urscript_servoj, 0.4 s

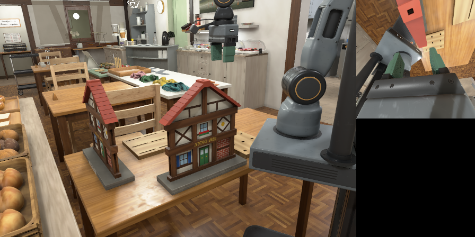R joints -20 -20 120 0 80 -33, 310 93 427, 1 1 -100, 80 -60 0, 60. Torso joints 515. Base. Camera 25 930 521, 46 -82 -33, -88 -47 -4
servoj([-0.3527, -0.3496, 2.0908, 0.0029, 1.3933, -0.5791])
rq_move(92)
set_torso([0.515])
set_base([0.000, 0.000, 0.0000])

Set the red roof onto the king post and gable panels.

servoj([-0.3166, -0.4006, 2.1151, 0.0023, 1.4214, -0.5910])
set_base([0.000, 0.000, 0.0002])
